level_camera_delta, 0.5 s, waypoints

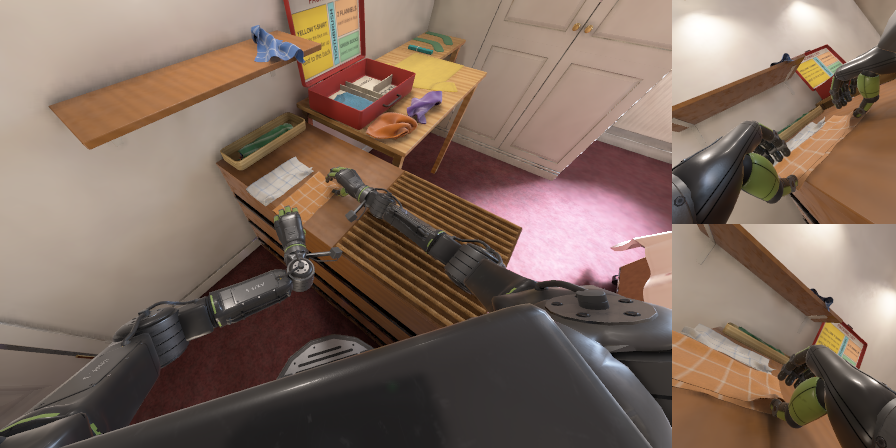R -14 583 578, -52 70 50, -41 -71 57, 28, tips 15 25 124, 21 68 125, 4 69 125, -13 69 121, -28 71 109. L -130 586 423, -16 70 70, 25 71 -66, 28, tips 15 -25 124, 21 -68 125, 4 -68 125, -13 -69 121, -28 -71 109. Base. Head -15 55. Camera 1307, 0 82 57, 100 0 0

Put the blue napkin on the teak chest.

R539472453500500500501t500500500i500501500m500500500r500501500l500500500 L530472449500500500501t500500500i500500500m500500500r500500500l500500500 B500500500
